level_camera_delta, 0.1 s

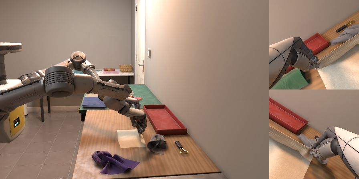R 28 478 1228, 14 97 17, 97 -17 18, 0, tips 19 52 133, 27 59 137, 5 47 133, -11 51 131. L 2 481 1441, 18 98 -12, -98 17 -5, 0, tips 17 -43 135, 25 -53 135, 9 -53 135, -11 -52 132. Base. Camera 571, 0 21 98, 100 -1 0

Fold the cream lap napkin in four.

R489508497501500494500t503525486i493475489m500495497r500500500 L489508498499500494501t505465483i495519491m497510495r500500500 B500500500
